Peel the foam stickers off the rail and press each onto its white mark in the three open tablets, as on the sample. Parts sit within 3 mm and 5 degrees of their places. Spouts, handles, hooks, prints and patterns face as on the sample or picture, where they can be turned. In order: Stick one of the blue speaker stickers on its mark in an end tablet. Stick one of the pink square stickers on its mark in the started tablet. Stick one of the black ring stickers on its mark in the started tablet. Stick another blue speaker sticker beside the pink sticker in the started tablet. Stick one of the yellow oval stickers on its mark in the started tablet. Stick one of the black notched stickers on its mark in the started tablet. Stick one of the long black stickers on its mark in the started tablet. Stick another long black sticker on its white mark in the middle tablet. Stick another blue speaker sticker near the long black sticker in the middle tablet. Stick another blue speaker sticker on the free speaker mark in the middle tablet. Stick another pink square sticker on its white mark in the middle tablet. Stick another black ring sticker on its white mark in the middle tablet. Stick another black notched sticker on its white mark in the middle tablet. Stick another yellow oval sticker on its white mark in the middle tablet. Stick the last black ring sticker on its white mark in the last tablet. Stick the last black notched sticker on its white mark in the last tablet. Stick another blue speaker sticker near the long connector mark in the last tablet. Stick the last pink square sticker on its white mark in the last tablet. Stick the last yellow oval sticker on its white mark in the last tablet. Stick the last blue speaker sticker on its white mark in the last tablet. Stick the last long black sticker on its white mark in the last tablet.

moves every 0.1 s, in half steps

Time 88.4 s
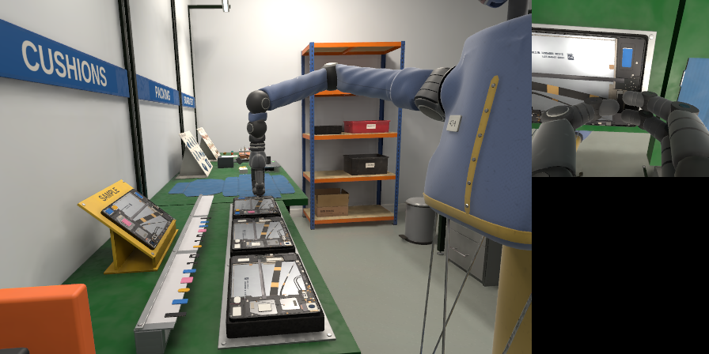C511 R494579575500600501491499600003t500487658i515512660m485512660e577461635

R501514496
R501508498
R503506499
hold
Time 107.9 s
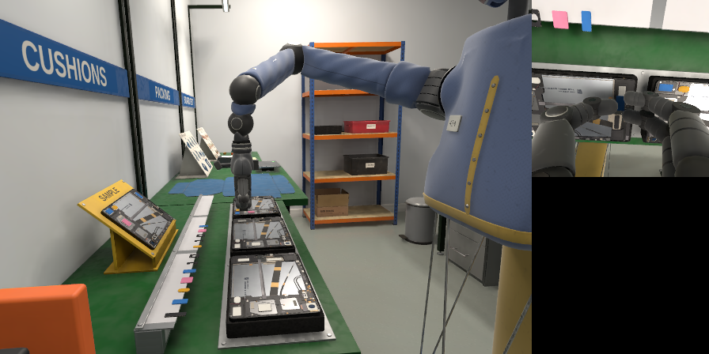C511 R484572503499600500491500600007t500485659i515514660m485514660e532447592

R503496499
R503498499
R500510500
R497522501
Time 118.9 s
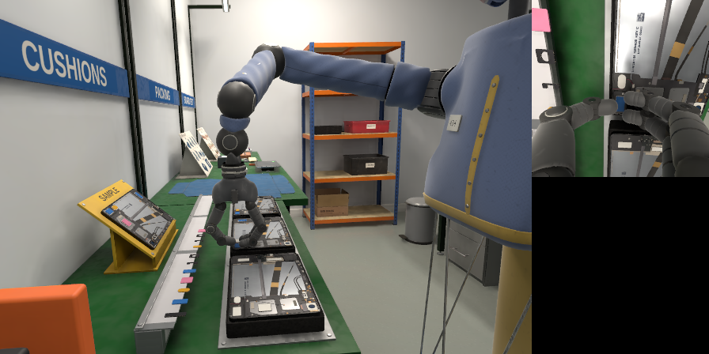C511 R483581452500600500600500509007t500485658i515514660m485514660e508456549

Rt500500499i500499500m500499500
Rt500498500i500502500m500502500
Rt500497500i500503500m500503500
Rt500497500i500504500m500504500
hold
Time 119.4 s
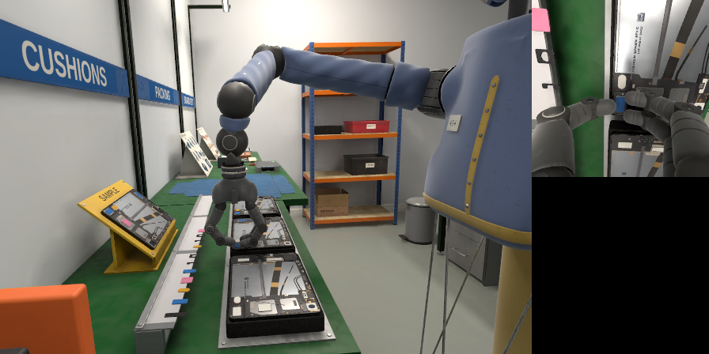C511 R483581452500600500600499509012t500482658i515516660m485516660e508456549

Ri500503500m500503500
Rt500499500i500502501m500502501
Ri500502501m500502501
hold
R501494498
R501490498
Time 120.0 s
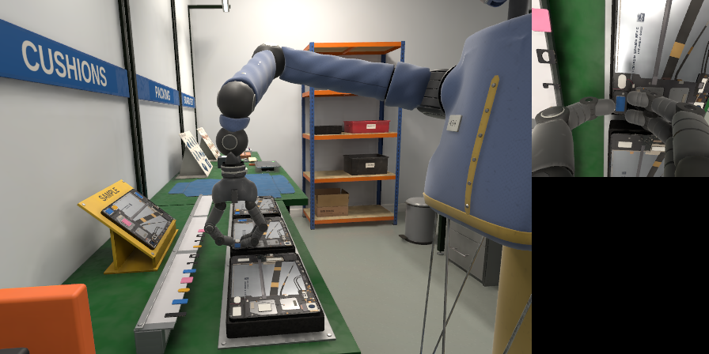C511 R483581452501600500600499509016t500481658i515519660m485519660e508456549

R503488499
Ri500499500
Rm500499500
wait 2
Rt500504501i500495500m500495500
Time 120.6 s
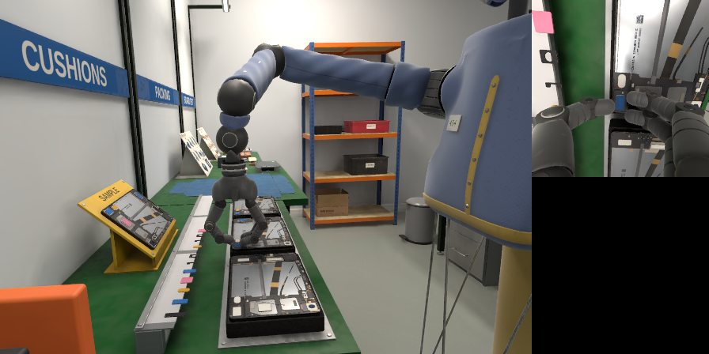C511 R483580452500600500600500509015t500480658i515518660m485518660e508455549

Rm500495500
Rt500504500i500495500m500495500
Rt500504500i500495500m500495500
Rt500504500i500495500m500495500
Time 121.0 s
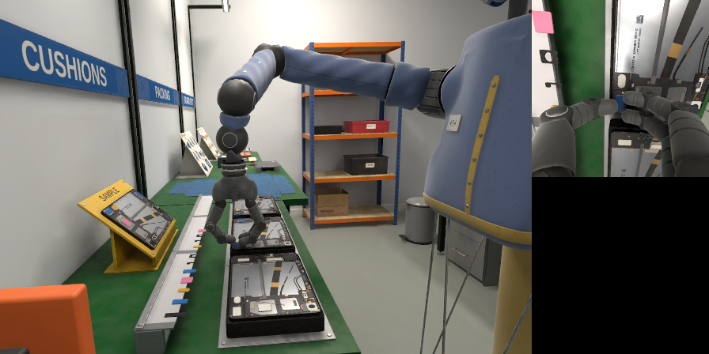C511 R483580452500600500600500509005t500485659i515512660m485512660e508455549

Rt500504500i500495500m500495500
Rt500504500i500496500m500496500
Rt500501500i500499500m500499500
Rt500501499i500498499m500498499
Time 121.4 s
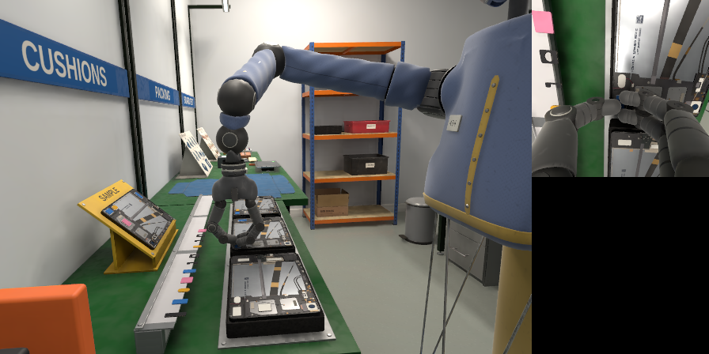C511 R483580452500600500600500509000t500490658i515507660m485507660e508455549

Rt500501499i500498499m500498499
R501500498
R501502498
R503504499
R503506499
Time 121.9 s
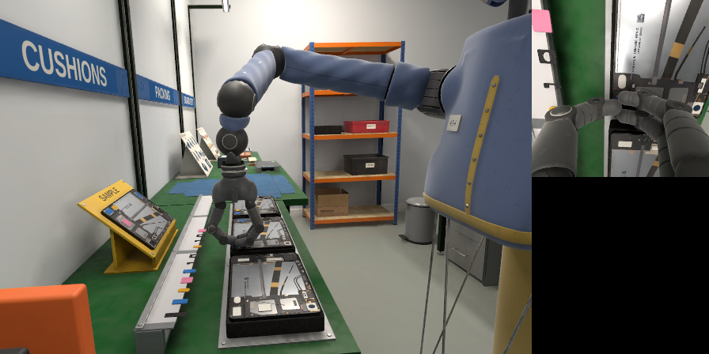C511 R483581452500600500600500509000t500490658i515506660m485506660e508455549

R503512499
R503518499t500501500
R503522499
hold
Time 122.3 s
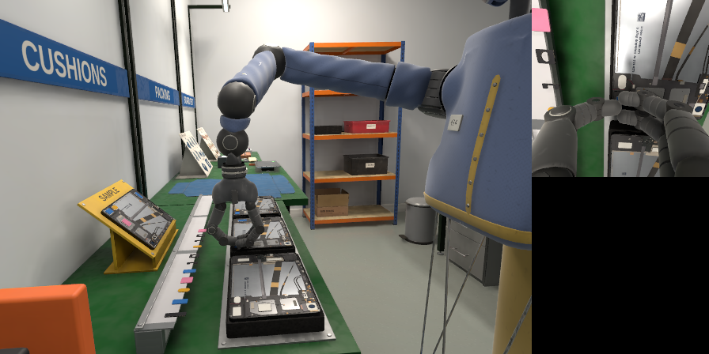C511 R483582452500600500600500509000t500490657i515506658m485506658e508456549

hold
R503502499
R500484500t500497502i500503502m500503502
R490472509t500490502i500511502m500511502
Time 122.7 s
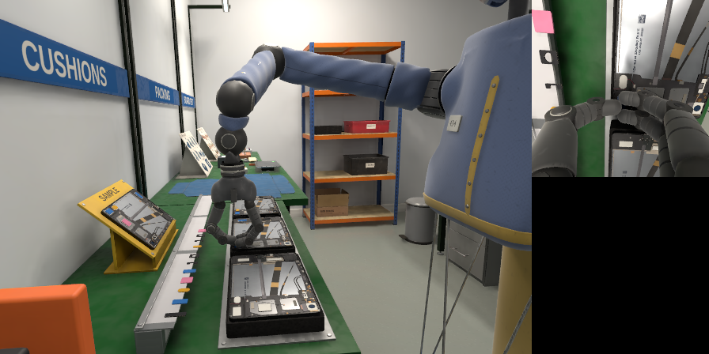C511 R482580453501600500600499509000t500489658i515508660m485508660e508456550

R478464523t500487501i500515501m500515501e512478520
R451468547499500502500t500489500i500513500m500513500e515480532
R426476567
R416488576499500502500m500503500
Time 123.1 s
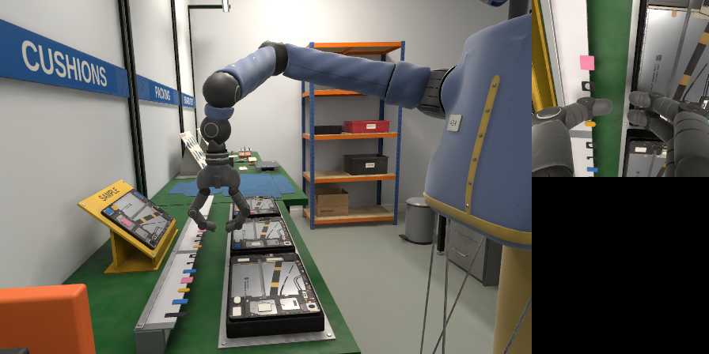C511 R469574465500600500600500509023t500476659i515522660m485522660e511452556

R419494573501500503500
R442498554
R466498532
R485498511
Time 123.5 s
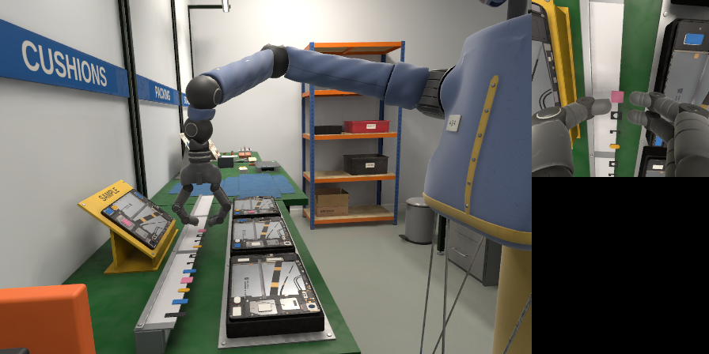C511 R457574475500600500600500509024t500476659i515523660m485522660e513453562

R498498499501500503500
hold
R503498499
hold
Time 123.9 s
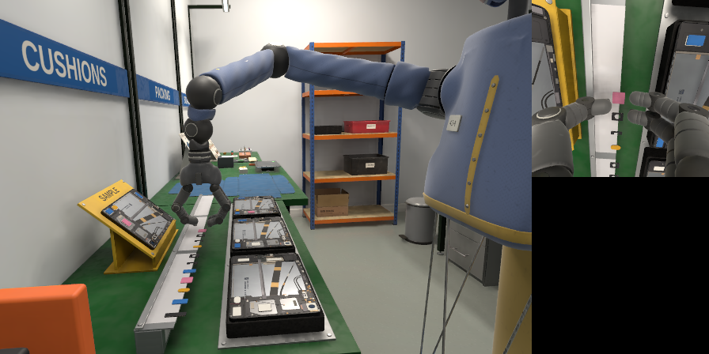C511 R457575475499600500600501509024t500476659i515523660m485522660e513453562

R500506500
R496516500
R496518500499500502500e495512496
R500516500
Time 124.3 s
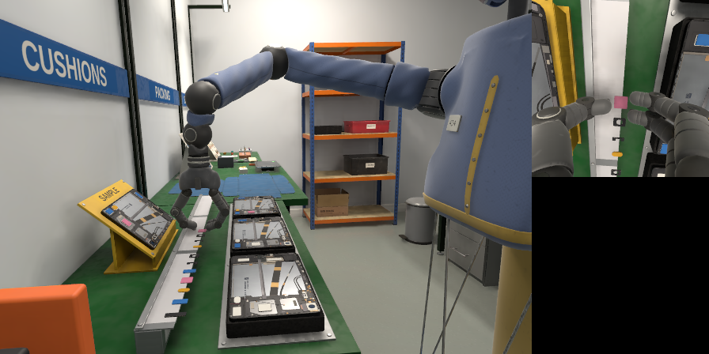C511 R456578476498600500600502509024t500476659i515523660m485522660e513454562

R503510499
R503506499
hold
hold
Rt500505501i500496500m500496500
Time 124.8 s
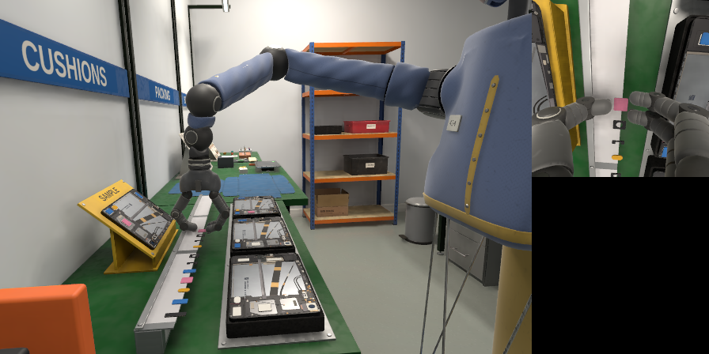C511 R456580476498600500600502509024t500476658i515523660m485522660e512455562

Rt500506501i500495500m500495500
Ri500495500m500495500
Rt500500499i500499500m500499500
Rt500501499i500499499m500499499
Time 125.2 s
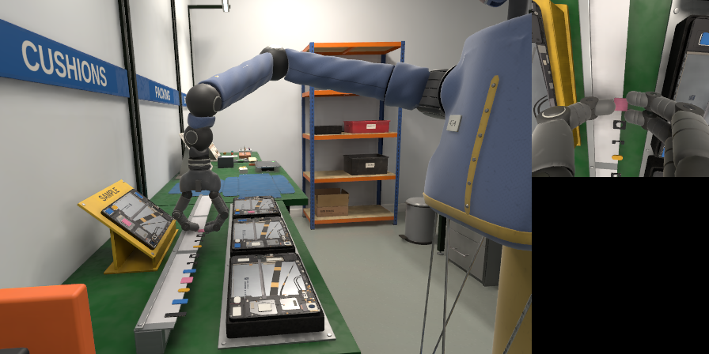C511 R456580476498600500600502509015t500481657i515518660m485518660e512455562

Ri500499499m500499499
hold
hold
Ri500499500
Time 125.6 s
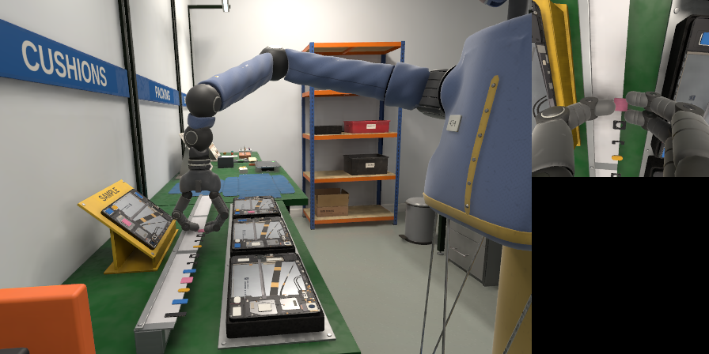C511 R456580476498600500600502509014t500481657i515517659m485517660e512455562

hold
hold
Rm500498500
Rt500502500
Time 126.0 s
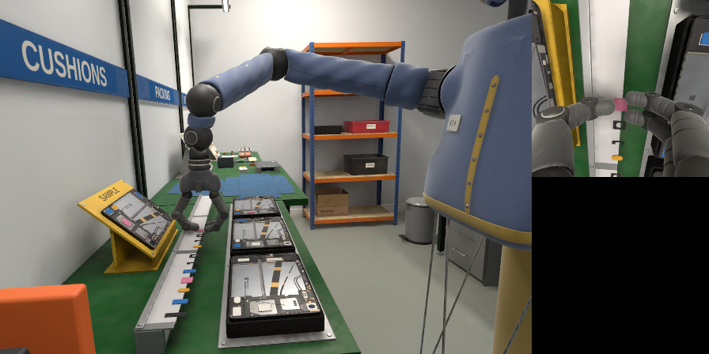C511 R456580476498600500600502509013t500481657i515516659m485517660e512455562

hold
hold
Ri500499500m500498499
hold
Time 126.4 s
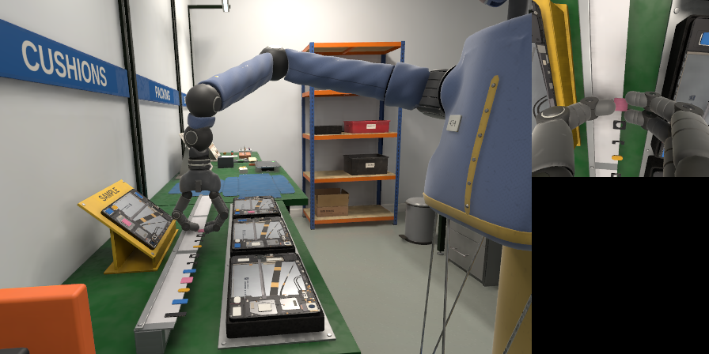C511 R456580476498600500600502509013t500481657i515516660m485517660e512455562

hold
hold
Rt500503500
hold
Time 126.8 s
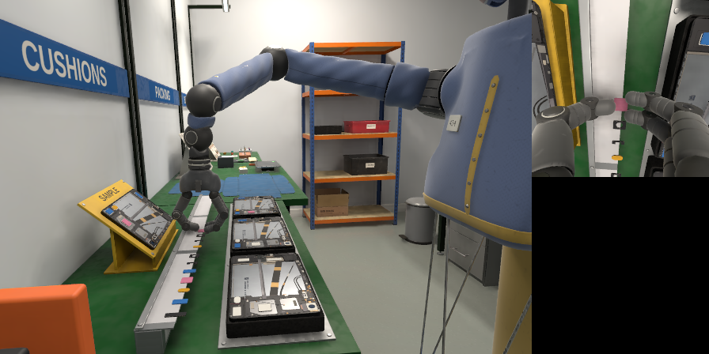C511 R456580476498600500600502509013t500482658i515516660m485517660e512455562

Rm500497498
hold
hold
Ri500498499
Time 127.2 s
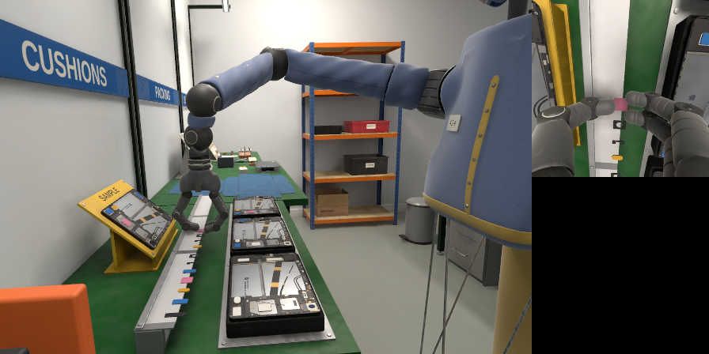C511 R456580476498600500600502509013t500482658i515516660m485517660e512455562

R503498499t500503499
hold
hold
Rt500501499i500499499m500498499
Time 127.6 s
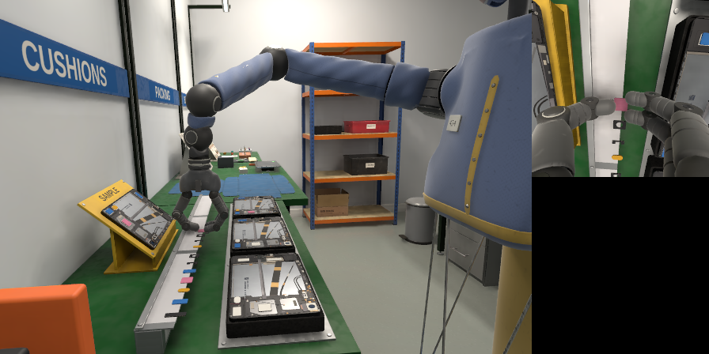C511 R456579476498600500600502509013t500482658i515516660m485517660e512455562

Rt500500501i500499500m500499500
Rt500498500i500502500m500502500
Rt500497500i500503500m500503500
Rt500495500i500505500m500505500
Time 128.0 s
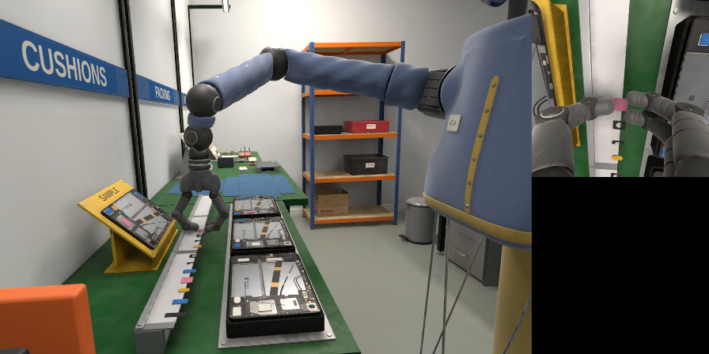C511 R456580476498600500600502509016t500480658i515518660m485518659e512455562

hold
Rt500497501m500505501
Rt500498501m500502500
Rt500498501
hold
R501496498
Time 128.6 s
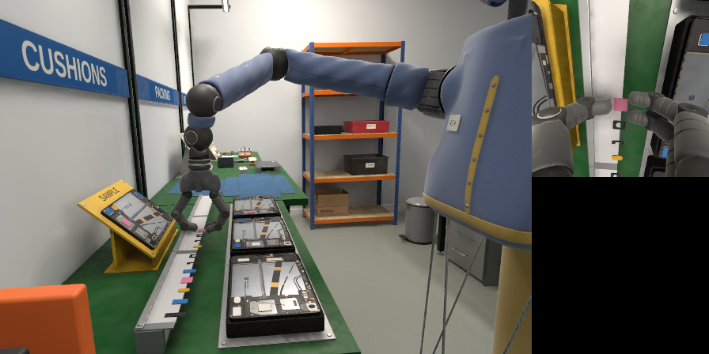C511 R456580476498600500600502509023t500476658i515521660m485523660e512455562

R501492498
hold
R503494497t500501500i500501500
hold
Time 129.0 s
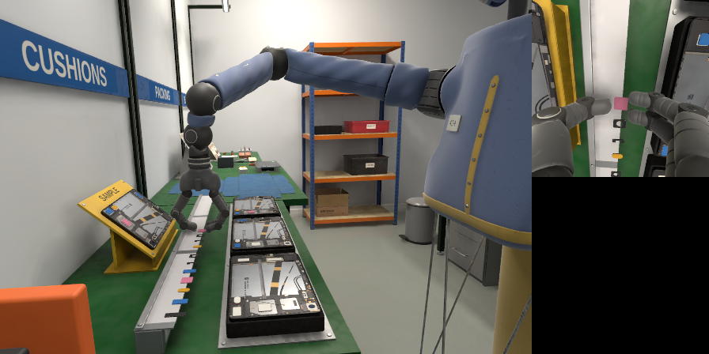C511 R456579476498600500600502509024t500476658i515522660m485523660e513455562

R503496499
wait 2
R501500498502500501500
R501502496
R503504497
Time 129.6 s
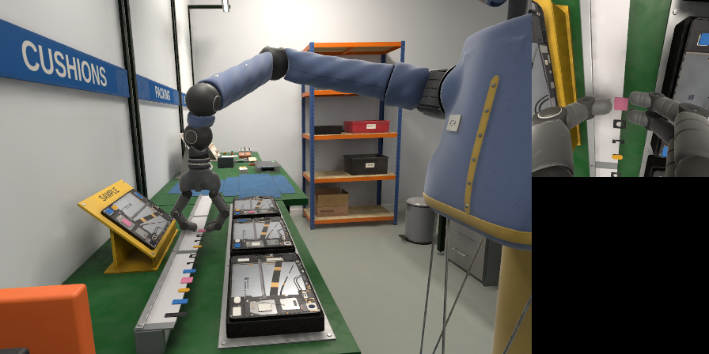C511 R456579476498600500600502509023t500476658i515522660m485523660e512455561

R503502499
hold
R502500501501500498500t500499501
hold
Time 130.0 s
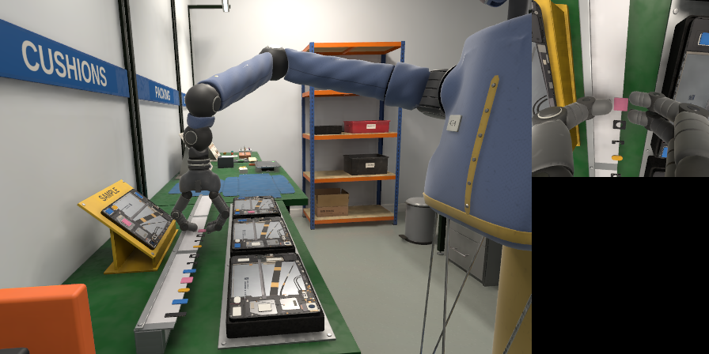C511 R456580476498600500600502509023t500477658i515522660m485523660e512455561

hold
Rt500504501i500495500m500495500
hold
Rm500495500
Rt500499500i500500501m500499500
